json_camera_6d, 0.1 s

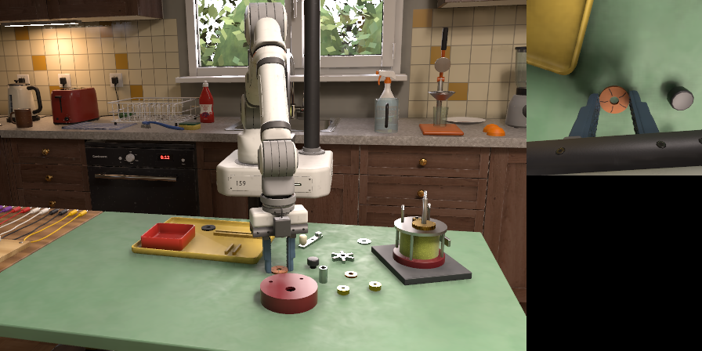R 32 184 1019, 2 97 24, 99 -6 16, 35. Base. Camera 438, -2 -97 -24
{"arm": {"position": [0.032, 0.184, 1.019], "rotation": [-0.171, -0.235, 0.957, 0.985, -0.060, 0.161], "gripper": 0.035}, "base": [0.000, 0.000, 0.000]}

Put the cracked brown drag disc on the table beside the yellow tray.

{"arm": {"position": [0.032, 0.186, 1.019], "rotation": [-0.171, -0.236, 0.957, 0.985, -0.061, 0.161], "gripper": 0.046}, "base": [0.000, 0.000, 0.000]}
